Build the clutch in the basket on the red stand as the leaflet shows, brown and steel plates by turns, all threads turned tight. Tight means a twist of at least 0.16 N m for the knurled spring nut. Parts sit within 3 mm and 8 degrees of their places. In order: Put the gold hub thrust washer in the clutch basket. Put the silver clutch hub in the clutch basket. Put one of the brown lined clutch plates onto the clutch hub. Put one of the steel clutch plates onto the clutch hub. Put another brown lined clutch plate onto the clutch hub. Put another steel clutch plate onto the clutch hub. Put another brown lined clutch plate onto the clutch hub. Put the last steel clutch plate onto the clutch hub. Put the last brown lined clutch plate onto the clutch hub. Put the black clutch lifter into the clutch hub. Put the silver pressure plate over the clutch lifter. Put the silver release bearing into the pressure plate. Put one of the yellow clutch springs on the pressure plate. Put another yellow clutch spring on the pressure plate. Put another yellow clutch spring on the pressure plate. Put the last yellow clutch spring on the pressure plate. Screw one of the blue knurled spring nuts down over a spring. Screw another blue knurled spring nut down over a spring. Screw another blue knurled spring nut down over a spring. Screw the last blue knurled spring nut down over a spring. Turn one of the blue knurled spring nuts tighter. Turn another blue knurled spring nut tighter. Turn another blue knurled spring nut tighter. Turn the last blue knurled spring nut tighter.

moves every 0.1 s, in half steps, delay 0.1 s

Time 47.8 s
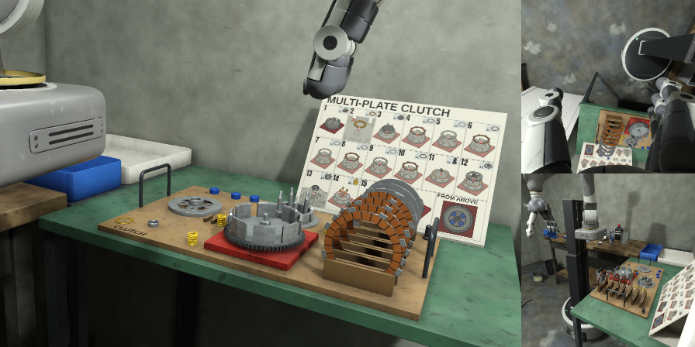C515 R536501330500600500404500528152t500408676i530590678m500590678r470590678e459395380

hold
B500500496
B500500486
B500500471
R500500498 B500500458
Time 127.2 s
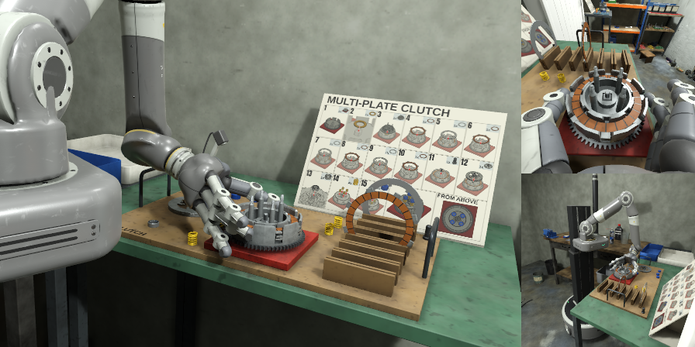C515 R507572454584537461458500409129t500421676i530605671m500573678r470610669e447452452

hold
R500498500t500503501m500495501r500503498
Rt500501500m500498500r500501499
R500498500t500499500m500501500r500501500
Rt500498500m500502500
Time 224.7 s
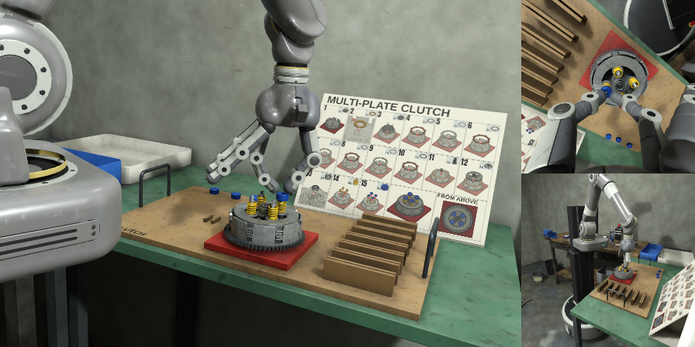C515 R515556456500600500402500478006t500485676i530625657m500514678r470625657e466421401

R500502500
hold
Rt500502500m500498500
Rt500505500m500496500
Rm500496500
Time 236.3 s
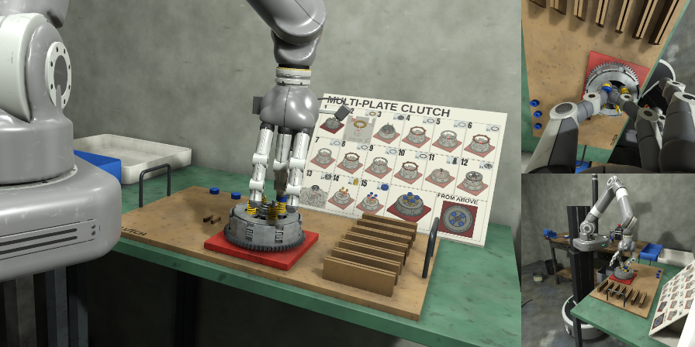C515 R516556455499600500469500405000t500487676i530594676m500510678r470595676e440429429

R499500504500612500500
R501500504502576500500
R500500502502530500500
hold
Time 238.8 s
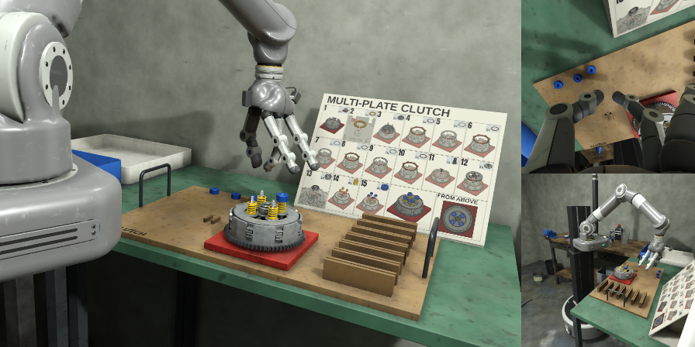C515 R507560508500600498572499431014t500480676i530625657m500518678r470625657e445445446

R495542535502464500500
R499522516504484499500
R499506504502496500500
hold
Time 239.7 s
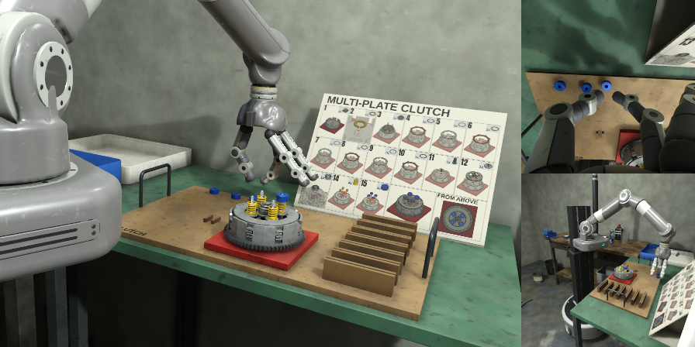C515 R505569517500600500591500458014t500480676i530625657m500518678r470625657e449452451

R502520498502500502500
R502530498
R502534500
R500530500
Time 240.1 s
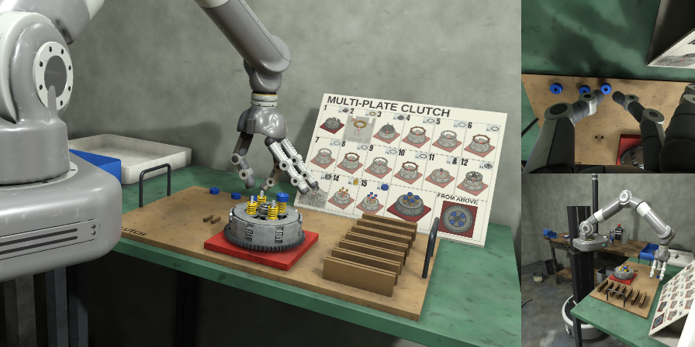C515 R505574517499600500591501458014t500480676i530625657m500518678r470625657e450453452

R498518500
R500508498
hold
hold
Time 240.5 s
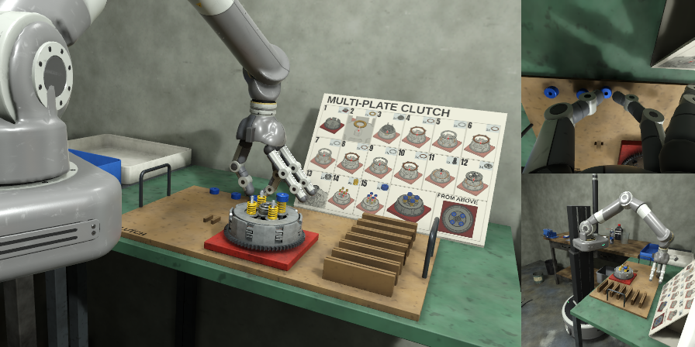C515 R505578517499600500591501458014t500480676i530625657m500518678r470625657e451455453

hold
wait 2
Rt500504500m500495500
hold
Rt500504500m500494500
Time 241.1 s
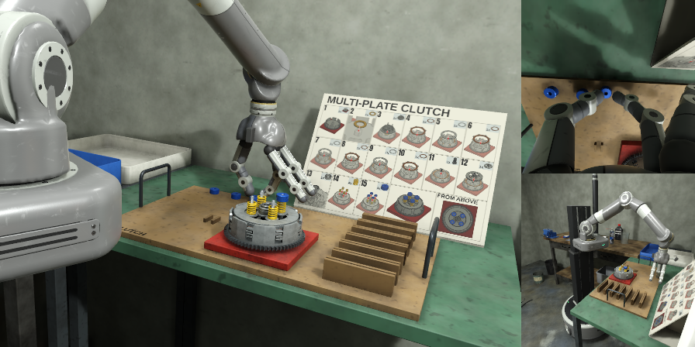C515 R505578517499600501591501458011t500482676i530625657m500516678r470625657e451455453

Rt500504500m500494499
Rt500504500m500494499
Rt500504500m500495500
Rt500505500m500496500
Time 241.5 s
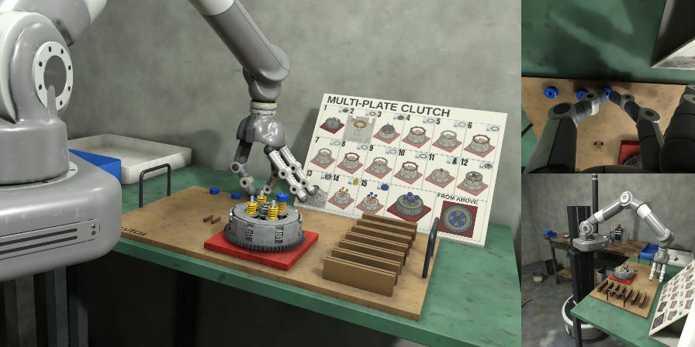C515 R505578517499600501591501458002t500485676i530625657m500510678r470625657e451455453

Rt500499500m500499500
Rt500503498i500499501m500494497r500499501
Rt500506497i500495504m500489495r500495504
Rt500509496i500491508m500485493r500491508
hold
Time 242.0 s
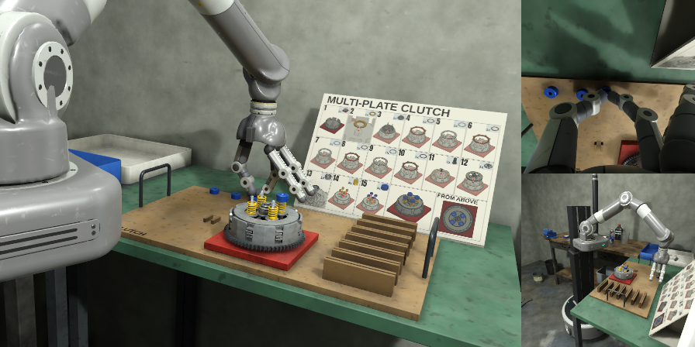C515 R505578517499600501591501458000t500486676i530620661m500509678r470620661e451455453

Ri500492506r500492506
R500500500i500492506r500492506
Ri500492506r500492506
Ri500492505r500492505
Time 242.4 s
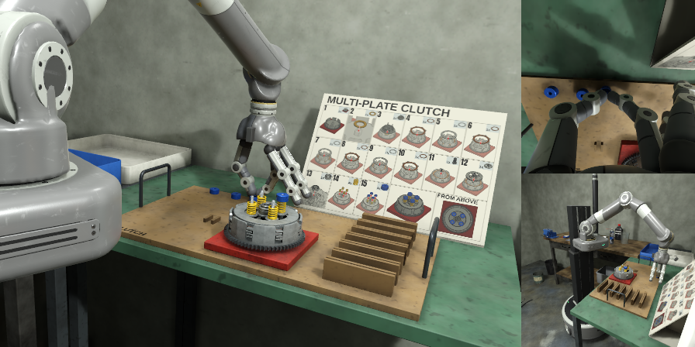C515 R505577517499600501591501458000t500486676i530612667m500509678r470612667e451455453

R500492500i500495503r500495503
R500478498500496500500
R500454490500482500500i500497502r500497502
R498426476500462500500i500496502r500496502
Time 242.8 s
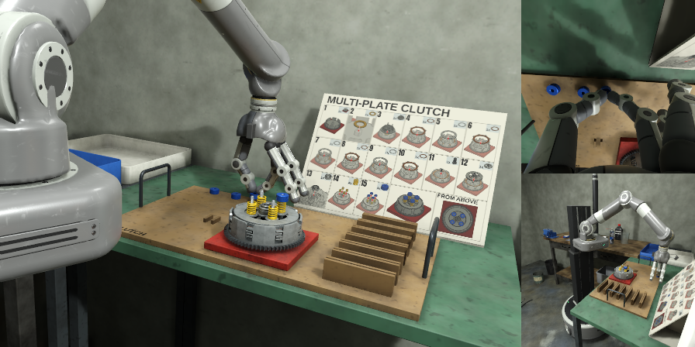C515 R505574516499600500592501461000t500486676i530606671m500508678r470606671e451454453

R498406462500436498500
R498398448500414500500e501426429
R497408440498400500500i500497501r500497501e506432424
R498434438498394500500i500496502r500496502
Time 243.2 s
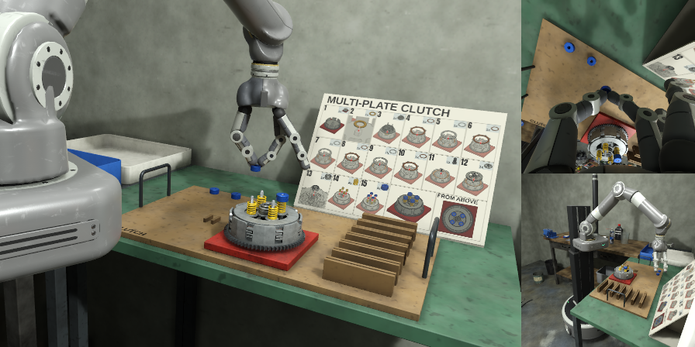C515 R505554507500600501599500513000t500486676i530602673m500508678r470602673e451440440

R498462438498394500500
R499484439498398500500i500496502r500496502
R497496440498398500500
R497500440498398500500
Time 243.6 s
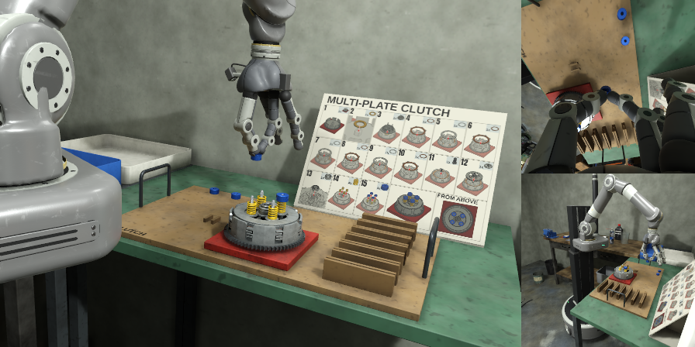C515 R504547494500600501559499580000t500486676i530597676m500508678r470597676e454429425

R497500440498400500500
R497500442498402500500
R497500444498404500500
R499500443498404500500
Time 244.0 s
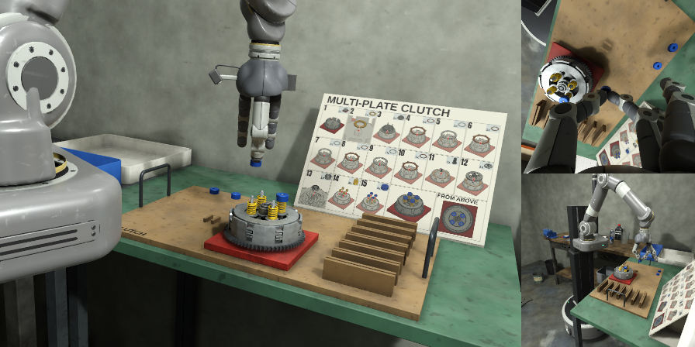C515 R503547479500600500478500598000t500486676i530596676m500508678r470596676e457422411

R499498443500404500500
R497498444500406500500
R495500446500408500500
R497500446500406500500
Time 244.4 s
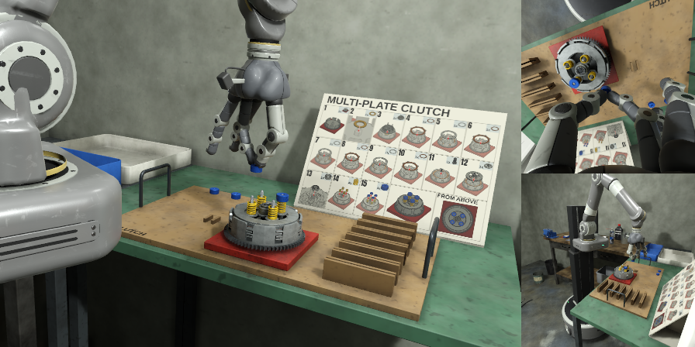C515 R503547468500600501424500565000t500486676i530596676m500508678r470596676e457420404

R497500446498408500500
R497500446498408498500
R498504450500412500500
R499508456500424500500
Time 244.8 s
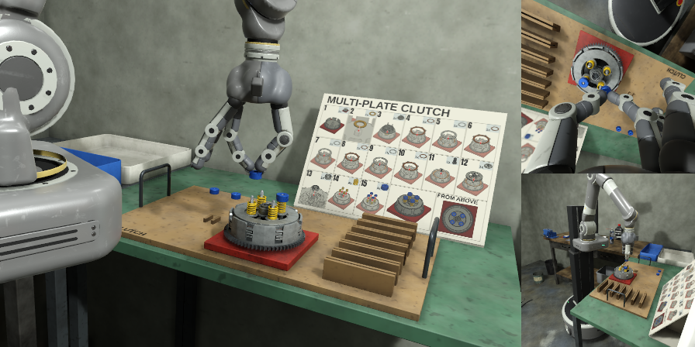C515 R502547456500600500400500500000t500486676i530596676m500508678r470596676e455417396

R499518468500446500500
R499522482498468500500
hold
hold
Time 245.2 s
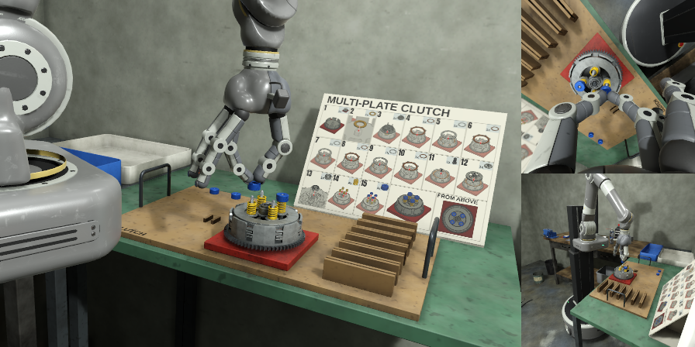C515 R502550450500600500406500465000t500486676i530596676m500508678r470596676e455416393

hold
R500500498500500500500
R500500500
hold
hold
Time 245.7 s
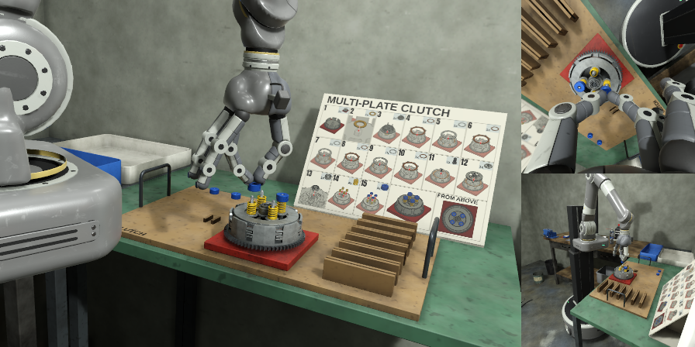C515 R502550450500600500406500465000t500486676i530596676m500508678r470596676e455416393

hold
R498504500500496500500
R496508501500492500500
R496516501500494500500
R500520500500496500500
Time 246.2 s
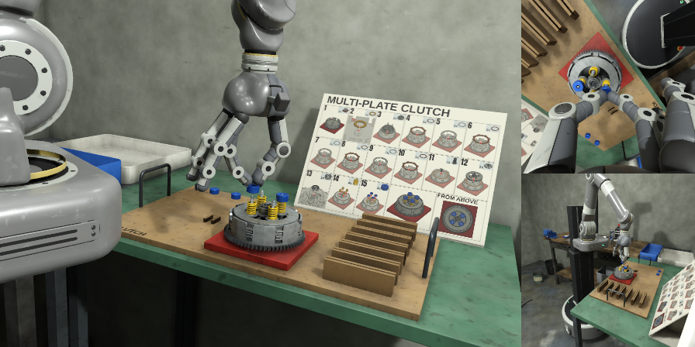C515 R501552450500600500408500462000t500486676i530596676m500508678r470596676e455416393

R500518500e504504514
R500514500
hold
R500502500
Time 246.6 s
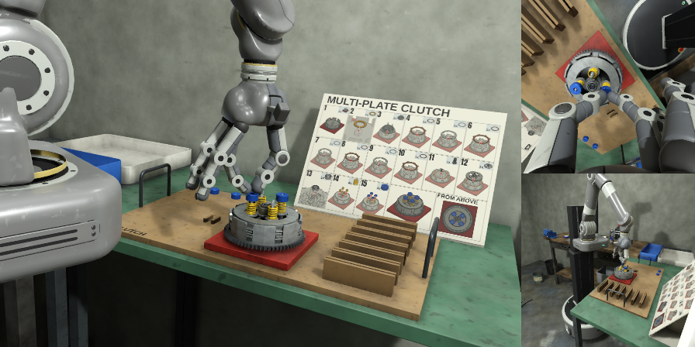C515 R501555450500600500408500461000t500486676i530596676m500509678r470596676e457417396

hold
hold
R500502502500542500500
R500502502500584500500
R500502502500600500500
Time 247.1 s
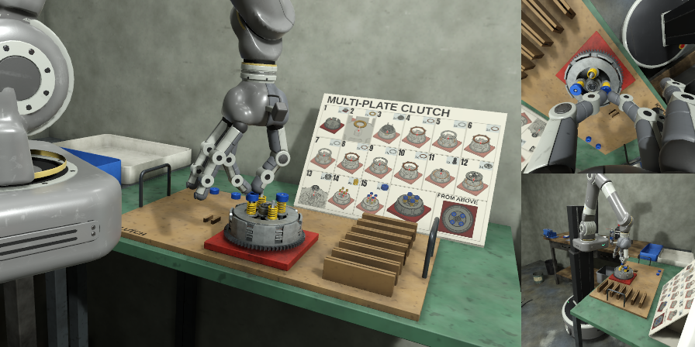C515 R501555451500600500404500472000t500486676i530596676m500509678r470596676e457417396

R500502502500602500500
R500502502500602500500
R502502502500604500500
R502502502500604500500
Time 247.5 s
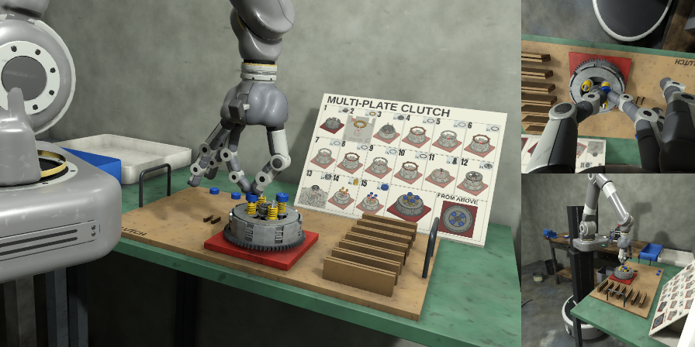C515 R502555451500600500411500546000t500486676i530596676m500509678r470596676e455417398

R502502502500604500500
R502502500500604500500
R502502500500602500500
R502502500500602500500
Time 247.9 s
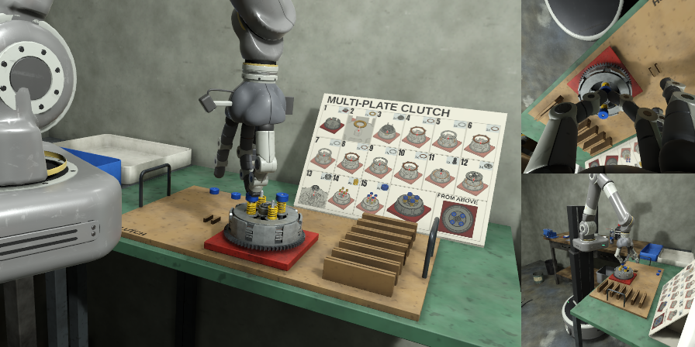C515 R502555452500600500470500595000t500486676i530596676m500509678r470596676e454418399

R502502498500604500500
R502502498500604502500
R502502498500602502500
R500502498500602500500
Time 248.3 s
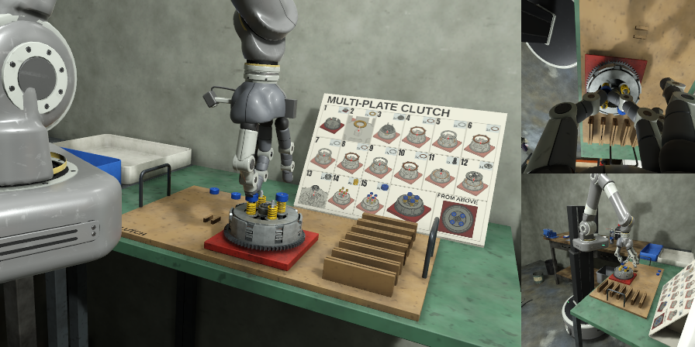C515 R503555452500600500546500589000t500486676i530596676m500509678r470596676e453418401

R500502498500602500500e486500512
R499502496500602500500
R498502498500602500500
R498502498500604500500
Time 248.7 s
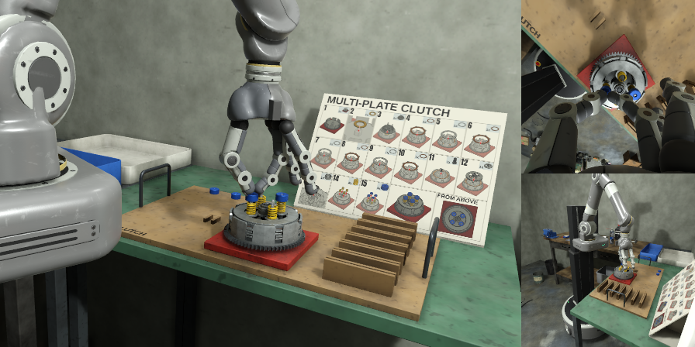C515 R503555451500600500595500531000t500486676i530596676m500509678r470596676e450418403

R498502498500604500500
R498502498500602500500
R496502499500602500500
R496502499502602500500
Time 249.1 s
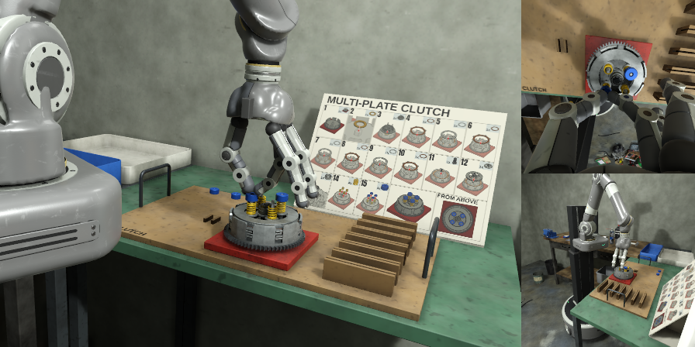C515 R503555450500600500589499455000t500486676i530596676m500509678r470596676e448418405

R496502501502602500500
R496502501500604500500
R496502503500606502500e479506522
R496502503500608500500
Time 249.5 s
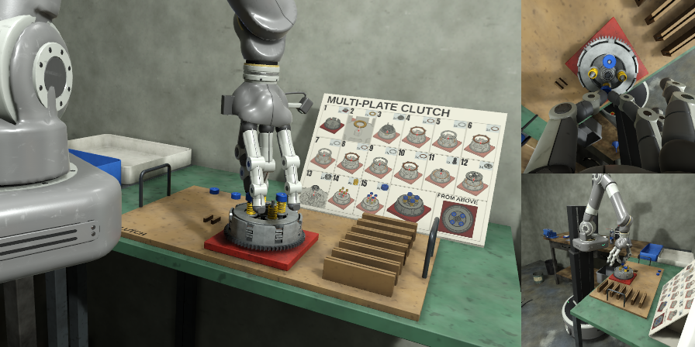C515 R503555450500600500531500405000t500486676i530596676m500509678r470596676e445418407

R496502503500608500500
R498502502502608500500
R499502504502610500500
R499502504500586500500
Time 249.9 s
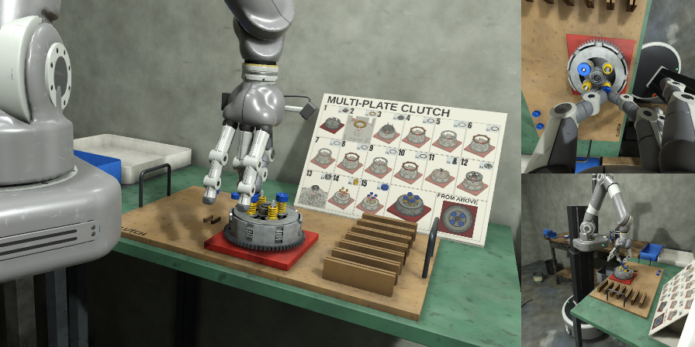C515 R502555450500600500442500418000t500486676i530596676m500509678r470596676e438420413

R500502502500540500500
R502502502500510500500
hold
hold
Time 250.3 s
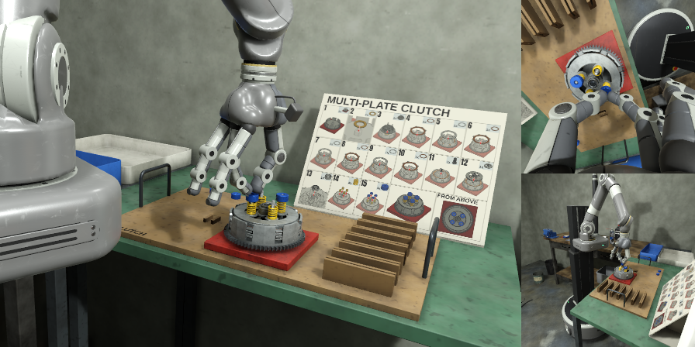C515 R501556450500600500421500439000t500486676i530596676m500509678r470596676e437421414

R500500500t500508497i500502499m500487494r500502499
R502498500500492500500t500504498i500513493m500494496r500513493
R502498500500452500500t500499500i500521487m500502499r500521487
R502498500500410500500t500498500i500519488m500505500r500519488
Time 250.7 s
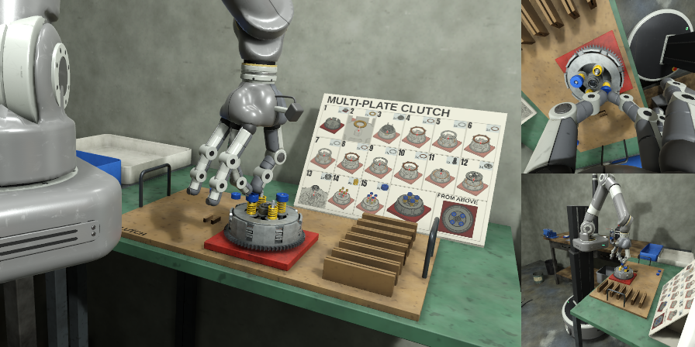C515 R502555450500600500422500437000t500486676i530599675m500509678r470599675e437421414

R504498497500392500500i500516489m500505500r500516489
R504500497500392500500i500511491r500511491
R502500500500394500500m500501500
R502500502500394500500
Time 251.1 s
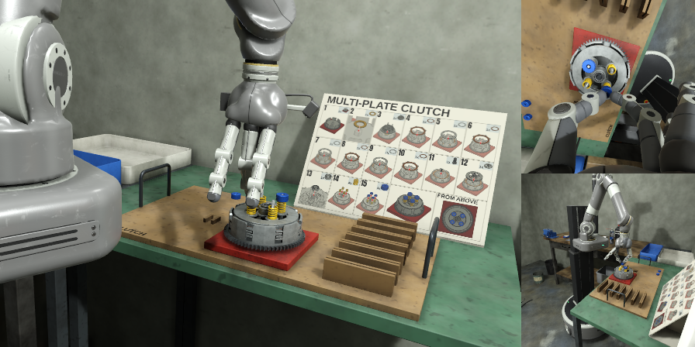C515 R502555450500600500487500401005t500485676i530621661m500513678r470621661e442419409

R504500501500394500500
R504500501500398500500
R502500502500400502500
R500500502500398502500
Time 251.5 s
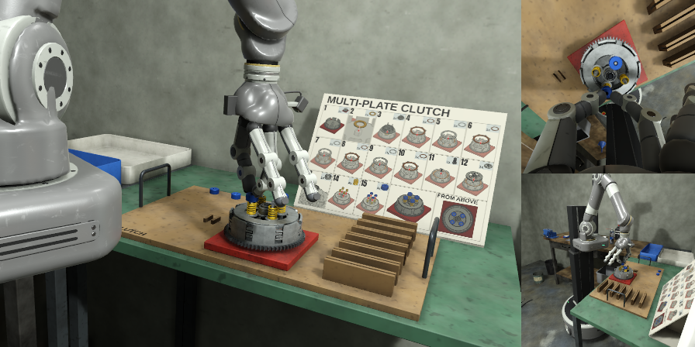C515 R503555450500600500562500422006t500485676i530624657m500513678r470624657e446418406

R500500502500398500500
R500500502500398500500
R500500502500398500500
R501500504500398500500
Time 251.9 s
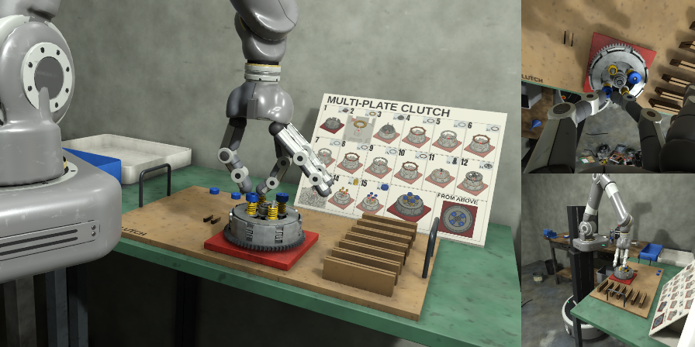C515 R503555451500600500599500488006t500485676i530624657m500513678r470624657e449418404

R500500502500400500500
R498500502500400500500
R498500502500398500500
R498500500500398500500
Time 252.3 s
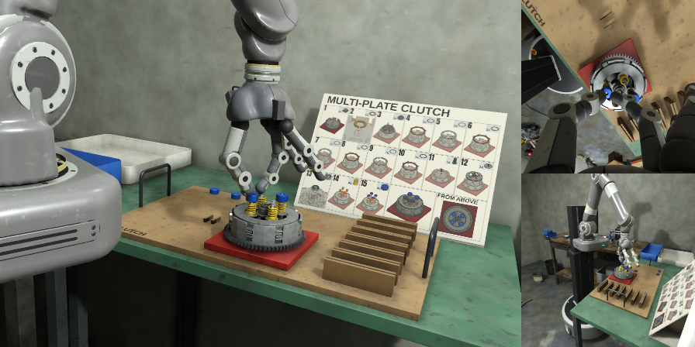C515 R503555451500600500579500561006t500485676i530624657m500513678r470624657e452418402

R498500500500400500500
R496500501500398500500
R496500501498398500500
R498500500498400500500
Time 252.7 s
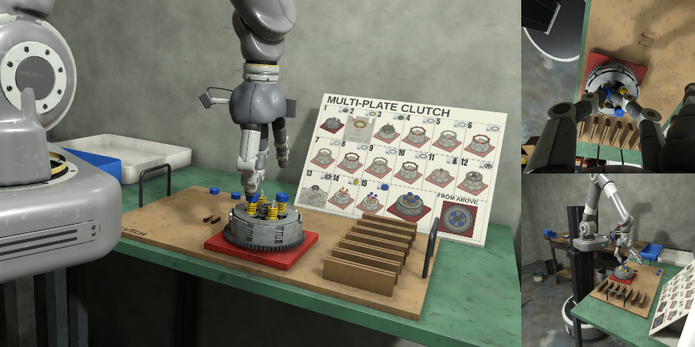C515 R502555452500600500502500600006t500485676i530624657m500513678r470624657e454418399

R498500498500400500500e502500498
R498500498500398502500
R498500498500398500500
R500500498500398500500
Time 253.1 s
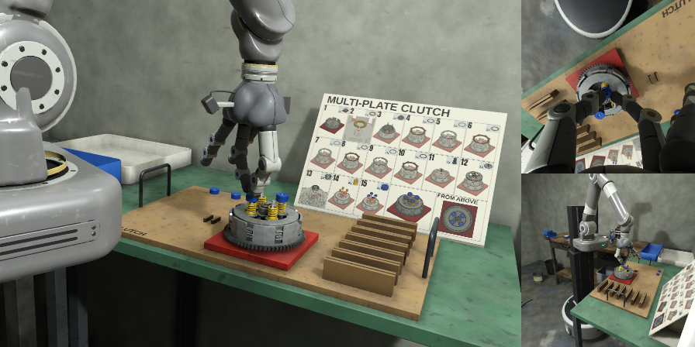C515 R502555452500600500439500579006t500485676i530624657m500513678r470624657e454417399

R497500496500398500500
R499500496500400500500
R500500498500400500500
R500502498500398500500
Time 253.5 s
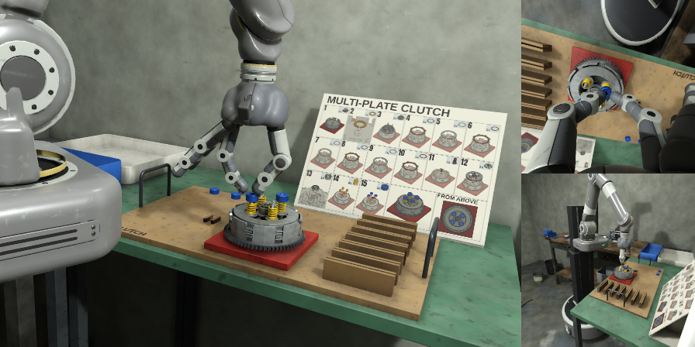C515 R501555451500600500401500513006t500485676i530624657m500513678r470624657e456417397

R502502498500424500500
R500502498500468500500
hold
hold
